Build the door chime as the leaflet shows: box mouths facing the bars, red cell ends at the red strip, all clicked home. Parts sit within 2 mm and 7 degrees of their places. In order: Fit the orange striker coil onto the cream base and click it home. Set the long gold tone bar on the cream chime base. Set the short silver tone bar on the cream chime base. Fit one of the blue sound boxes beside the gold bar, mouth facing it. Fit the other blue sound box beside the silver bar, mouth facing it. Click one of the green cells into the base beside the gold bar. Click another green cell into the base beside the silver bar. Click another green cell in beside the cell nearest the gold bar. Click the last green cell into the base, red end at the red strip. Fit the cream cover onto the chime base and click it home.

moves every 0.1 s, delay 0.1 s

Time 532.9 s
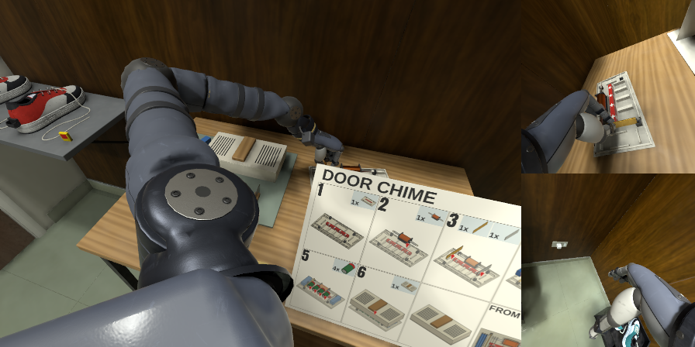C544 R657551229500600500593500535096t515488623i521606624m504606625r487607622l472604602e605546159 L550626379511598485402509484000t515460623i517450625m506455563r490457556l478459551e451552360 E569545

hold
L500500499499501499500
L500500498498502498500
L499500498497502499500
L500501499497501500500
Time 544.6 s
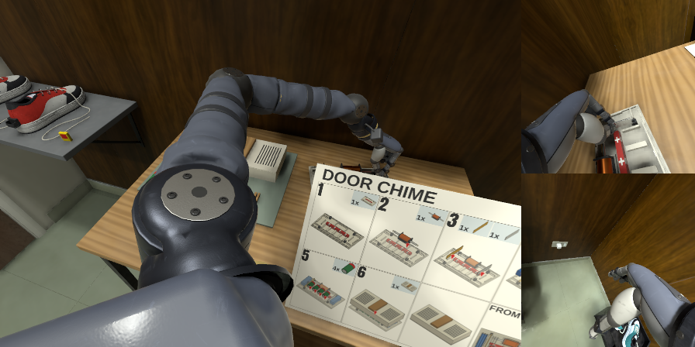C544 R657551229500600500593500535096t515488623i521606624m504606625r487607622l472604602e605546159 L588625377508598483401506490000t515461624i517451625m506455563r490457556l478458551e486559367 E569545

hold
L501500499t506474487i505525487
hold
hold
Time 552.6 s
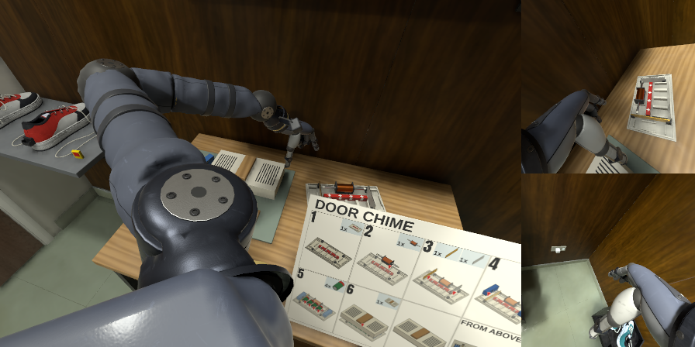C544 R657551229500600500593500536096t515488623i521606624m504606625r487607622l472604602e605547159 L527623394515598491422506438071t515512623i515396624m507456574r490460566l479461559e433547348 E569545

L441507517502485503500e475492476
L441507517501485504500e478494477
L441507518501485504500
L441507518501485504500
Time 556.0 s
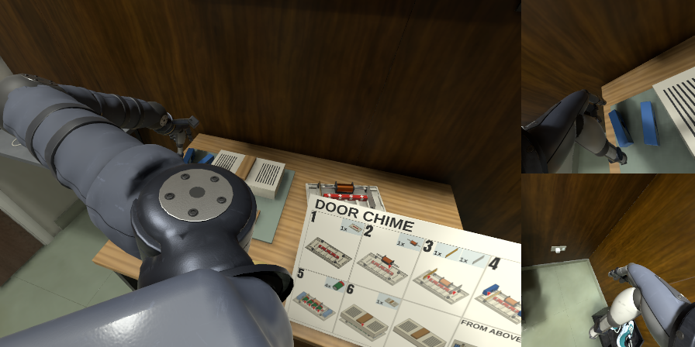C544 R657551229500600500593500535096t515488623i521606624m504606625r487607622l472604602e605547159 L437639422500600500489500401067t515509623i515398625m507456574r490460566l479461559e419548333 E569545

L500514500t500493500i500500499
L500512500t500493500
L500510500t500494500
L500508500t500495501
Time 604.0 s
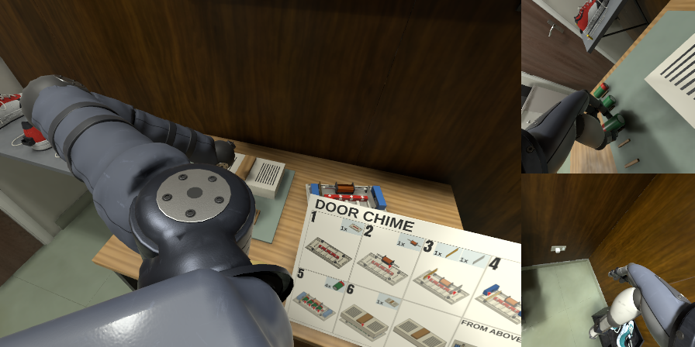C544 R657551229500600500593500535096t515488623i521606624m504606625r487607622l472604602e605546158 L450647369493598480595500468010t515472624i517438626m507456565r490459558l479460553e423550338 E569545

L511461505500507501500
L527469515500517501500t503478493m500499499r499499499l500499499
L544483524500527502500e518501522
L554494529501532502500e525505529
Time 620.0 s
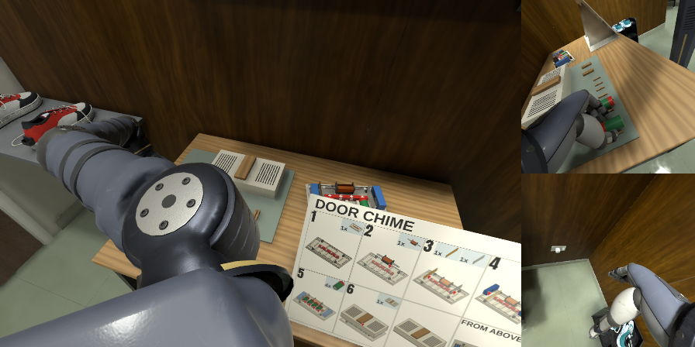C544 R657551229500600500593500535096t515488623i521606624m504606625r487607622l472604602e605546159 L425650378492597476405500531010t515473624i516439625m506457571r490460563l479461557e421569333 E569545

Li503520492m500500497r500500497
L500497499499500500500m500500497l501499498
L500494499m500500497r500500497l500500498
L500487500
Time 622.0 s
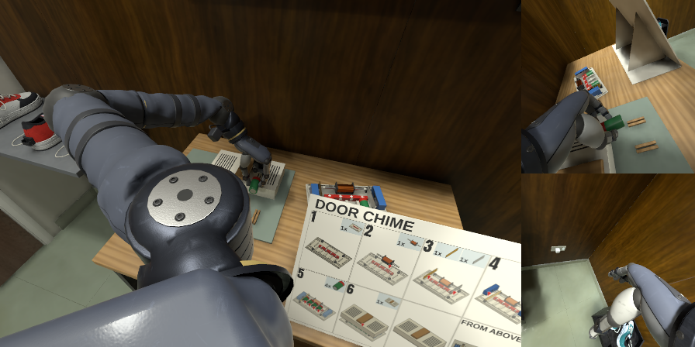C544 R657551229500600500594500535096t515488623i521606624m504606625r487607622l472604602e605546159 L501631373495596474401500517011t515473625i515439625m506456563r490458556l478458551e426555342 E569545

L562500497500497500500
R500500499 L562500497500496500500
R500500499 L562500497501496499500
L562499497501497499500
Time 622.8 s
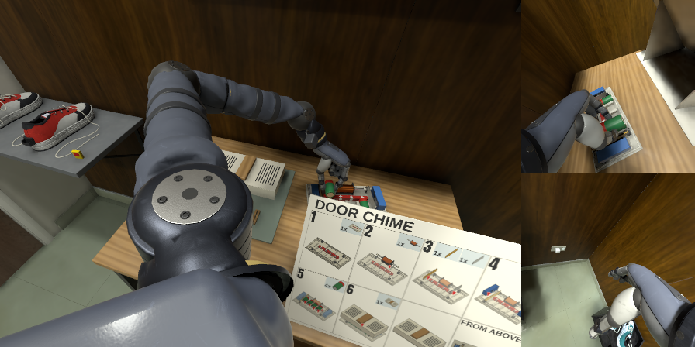C544 R657552229500600500593500535096t515488623i521606624m504606625r487607622l472604602e605547158 L555632370498597474400500508011t515473625i515439625m506455563r490458556l478458551e461555364 E569545

L525522499
R499499501 L509521500501499500500
L501514501
L499507501
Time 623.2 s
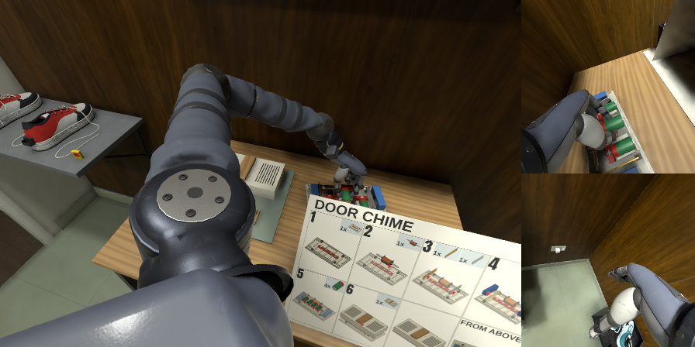C544 R657551229500600500593500535096t515488623i521606624m504606625r487607622l472604602e605546159 L565640370498597474400500506011t515473625i515439625m506455563r490458556l478458551e475557367 E569545

R500500499
L501500499
R500500499
hold
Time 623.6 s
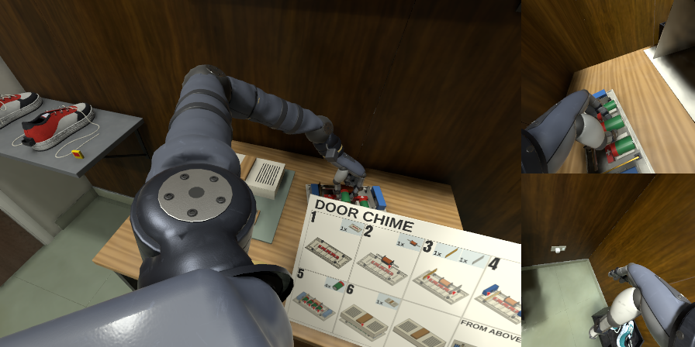C544 R657551229500600500593500535096t515488623i521606624m504606625r487607622l472604602e605546159 L565641370498597474400500506011t515473625i515439625m506455563r490458556l478458551e475557367 E569545

hold
Lt503477493r500499500
R500500500 L499500501
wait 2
L500504501498500500500
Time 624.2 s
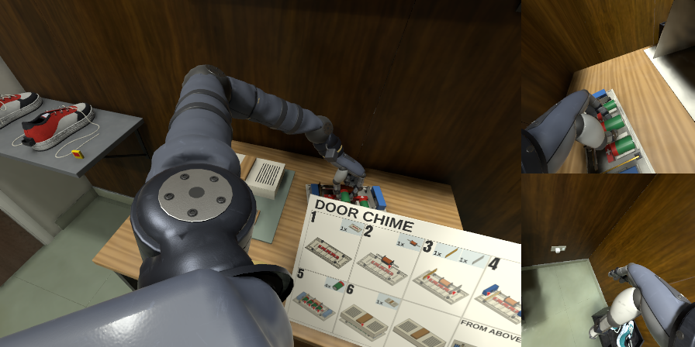C544 R657551229500600500594500535096t515488623i521606624m504606625r487607622l472604602e605546159 L565641370498597474400500506010t515473625i515439625m506455563r490457556l478458551e475557367 E569545

L499509501497500499500
L499511501
L500510501
L500508500
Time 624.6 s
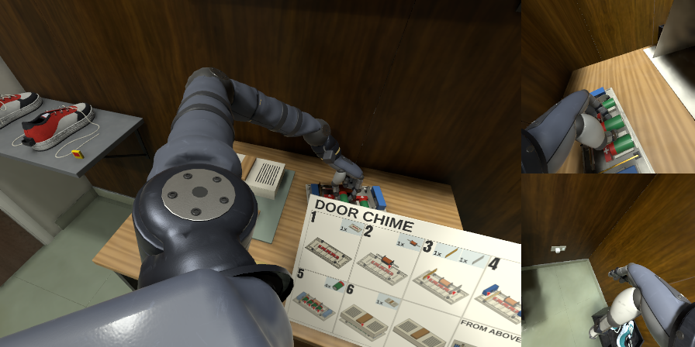C544 R657551229500600500594500535096t515488623i521606624m504606625r487607622l472604602e605546159 L565645370499596472400501506010t515473625i515439625m506455563r490457556l478458551e477559367 E569545

L500507499
L500506499
L500504499
L500503500
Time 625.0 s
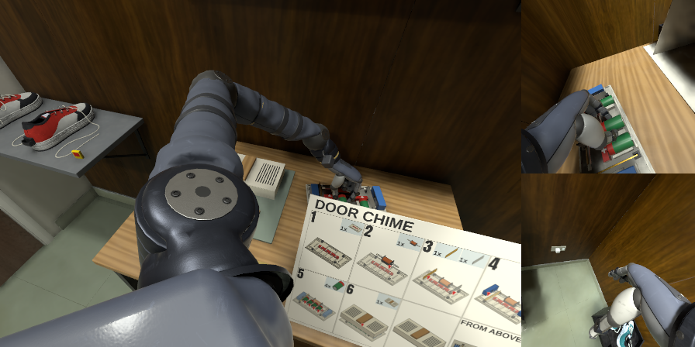C544 R657551229500600500593500535096t515488623i521606624m504606625r487607622l472604602e605546159 L565648370499596472400501506010t515473625i515439625m506455563r490457556l478458551e478560367 E569545

L499502500
hold
hold
hold
L499502500t501489497i501511497
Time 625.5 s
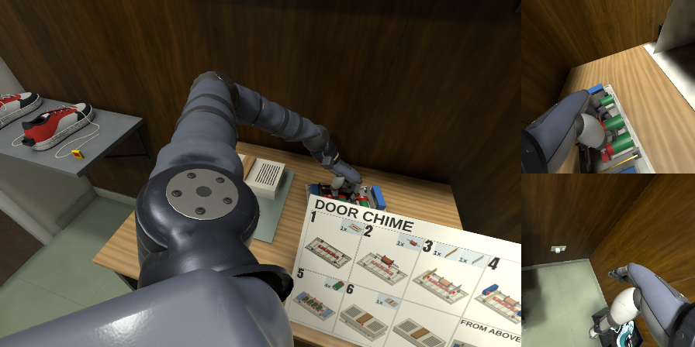C544 R657551229500600500593500535096t515488623i521606624m504606625r487607622l472604602e605546159 L565649370499596472400501506010t515472625i515438625m506455563r490457556l478458551e478560367 E569545

Lt500501500i500501500
Lt500502500i500499500
Lt500503500i500498499
L499501500t500504500i500498499
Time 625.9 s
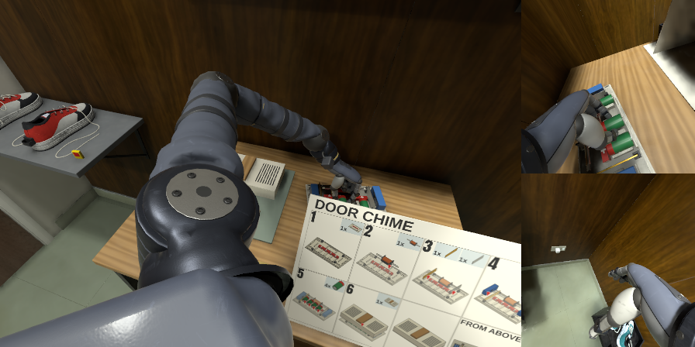C544 R657551229500600500593500535096t515488623i521606624m504606625r487607622l472604602e605546159 L565649370499596472400501506011t516472624i515436626m506455563r490457556l478458551e479561367 E569545

L498500499
L498498499t499505501
L498496500t499507501
L498490500
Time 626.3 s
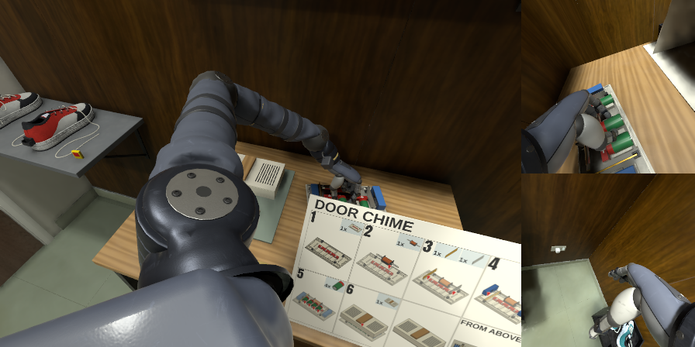C544 R657552229500600500593500535096t515488623i521606624m504606625r487607622l472604602e605546159 L565648370499596472400501506013t516472624i515434625m506455563r490457556l478458551e478560367 E569545

L499485500500498501500t500507501
L500488500501490501500
L499495500503482501500t500498500i500499500m500501505r500501502l500501504
R500500499 L500499498504479500500t500496500m500500506r500502506l500501503
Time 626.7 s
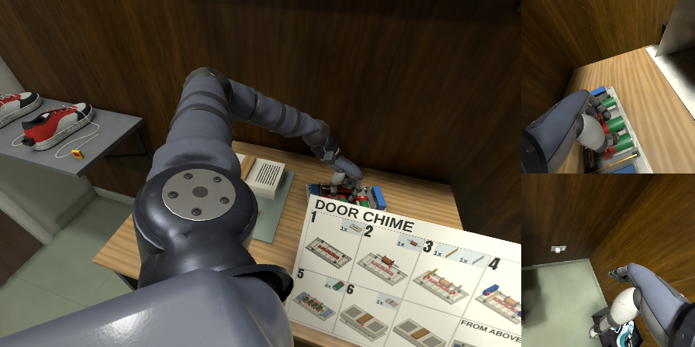C544 R657551229500600500594500535096t515488623i521606624m504606625r487607622l472604602e605546159 L564644370500596473400499496020t515479625i515434625m506456563r490457556l478458551e473557366 E569545

L501499498504481500500t500496499m500501508r500501504l501502506
L500499498503483500500m500500505l500501503
L500499499502484501500t500498500m500500505r500500502l500500503
L500500499502484501500m500500502l500500502
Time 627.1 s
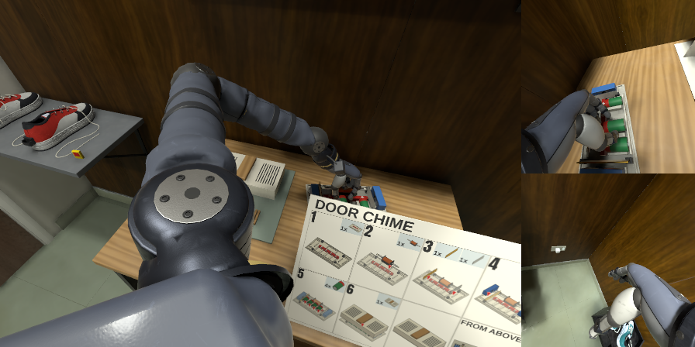C544 R657551229500600500593500536096t515488623i521606624m504606625r487607622l472604602e605546159 L564644370507598479405500469015t515475624i515432625m507457571r490459561l478461557e469556366 E569545

L500499500503484501500m500500502r500500502
L500499500503484501500r500500502l501500501
L500500499504478503500r500500502l501500501
L500500499504471504500r500500502e509508501
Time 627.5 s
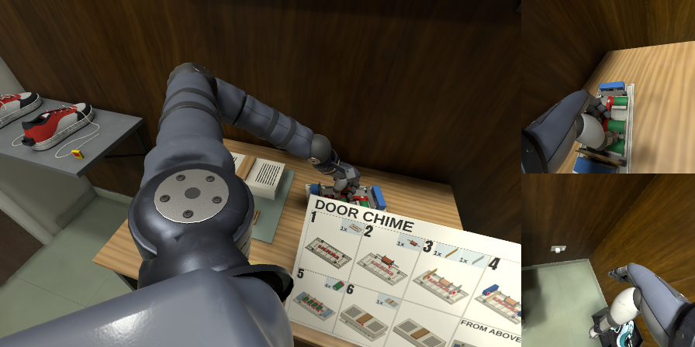C544 R657551229500600500593500535096t515488623i521606624m504606625r487607622l472604602e605546159 L564643369509598484413500450014t515474625i515432625m507457574r490459563l478461558e469556366 E569545

R500500500 L501499499505466504500
L501498499505460506500r500501501
L502498499504454507500r500501501
L501499498503458508500
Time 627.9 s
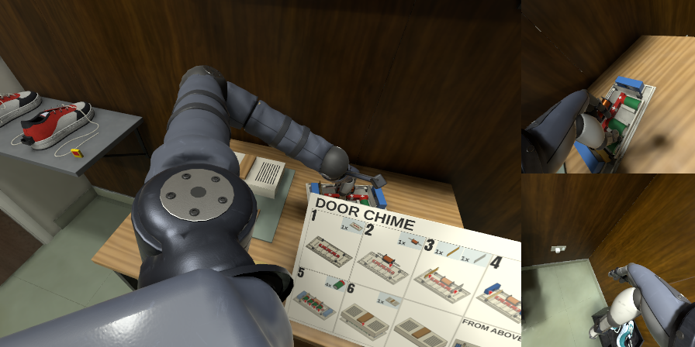C544 R657550229500600500593500535096t515488623i521606624m504606625r487607622l472604602e605546159 L564642369508600495448499415014t515474625i515432625m507457574r490459565l479461559e476558367 E569545

L501500498502467507500
L500503499501481505500
L500507499500493502500
L499509500
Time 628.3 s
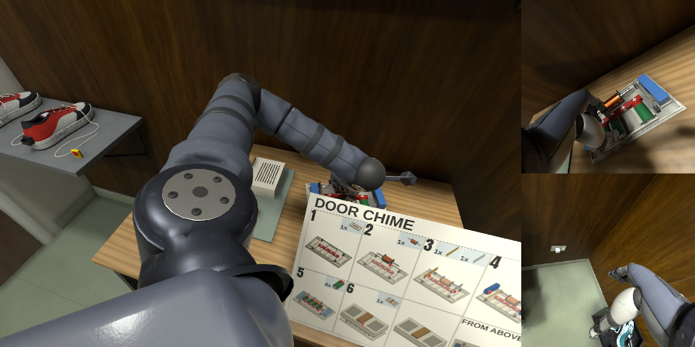C544 R657551229500600500594500535096t515488623i521606624m504606625r487607622l472604602e605546159 L564642369501600500493500400014t515474625i515432625m507457574r490460566l479461559e491562367 E569545

L499510500
L500512499
L500514499i500499501
L500512500
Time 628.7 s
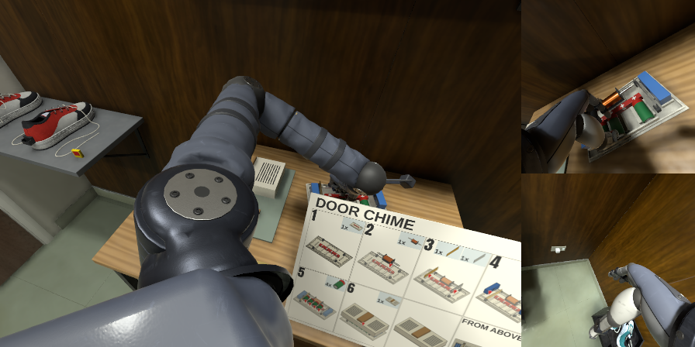C544 R657550229500600500593500535096t515488623i521606624m504606625r487607622l472604602e605546159 L565645370501600501495501400015t515474625i515432625m507457574r490460566l479461559e494563367 E569545

hold
L499506500
L499499500
L499490500
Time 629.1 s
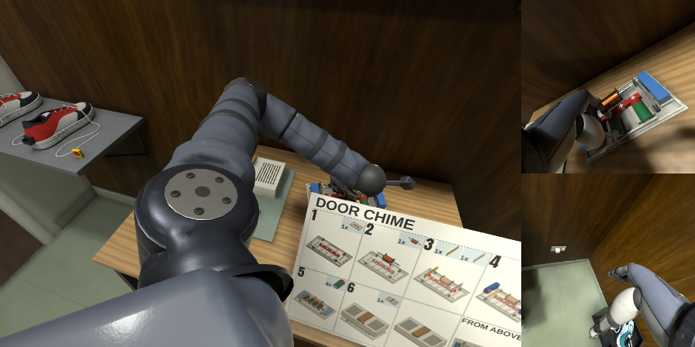C544 R657550229500600500594500535096t515488623i521606624m504606625r487607622l472604602e606546160 L565645370501600501495501400014t515474625i515433625m507457574r490460566l479461559e494563367 E569545

L499482500
R499499499 L499481499
L499486499
hold
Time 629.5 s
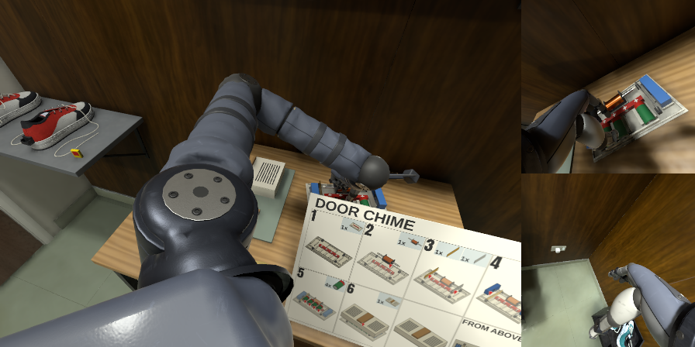C544 R657550229500600500593500535096t515488623i521606624m504606625r487607622l472604602e605546159 L565639369501600500494500400015t515474625i515432626m507457574r490460566l479461559e491561367 E569545

L500499501
hold
hold
hold
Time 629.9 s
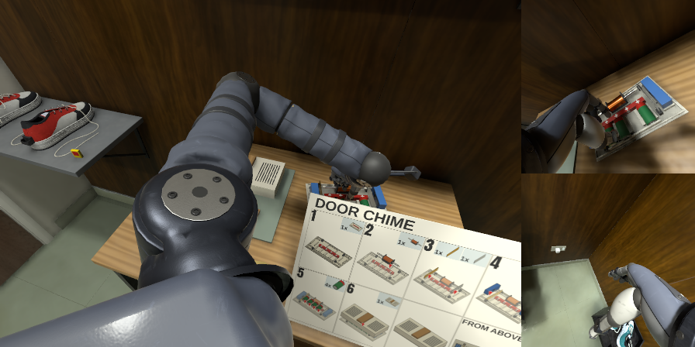C544 R657550229500600500593500535096t515488623i521606624m504606625r487607622l472604602e605546159 L564638369501600500494500400015t515474625i515432626m507457574r490460566l479461559e490561367 E569545

hold
L498492500500499501500t500506500i500495500
L492485502500497501500t500509500i500492500
L476486505500493501500
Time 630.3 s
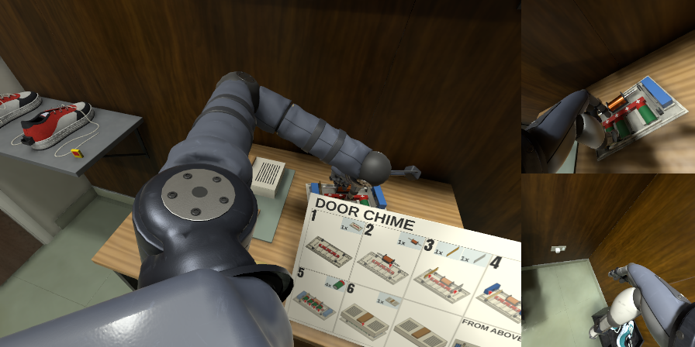C544 R657550229500600500593500535096t515488623i521606624m504606625r487607622l472604602e605546159 L564636369500600500496500400019t515477625i515429626m507457574r490460566l479461559e489560367 E569545

L458492508500488502500
L445496510500484503500
L440499511499482503500
L439500511499482503500
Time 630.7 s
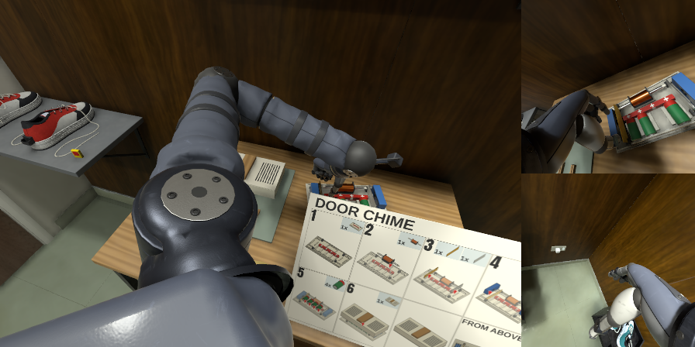C544 R657550229500600500593500535096t515488623i521606624m504606625r487607622l472604602e605546159 L548632372498600500511500401027t515483625i515424626m507457574r490460566l479461559e478558367 E569545

R500500499 L439500510499482503500
L438500507499481504500
L438500504499481504500
L438500503499482503500
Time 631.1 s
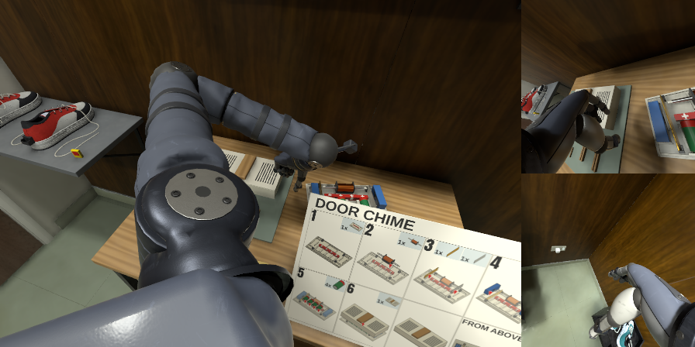C544 R657550229500600500593500535096t515488623i521606624m504606625r487607622l472604602e605546159 L521632377494600497538500408027t515483625i515424626m507457574r490460566l479461559e459554363 E569545

R500500501 L436500503498482503500
L436500502498481503500
L437500502498481503500e462488476
L438500500498482503500
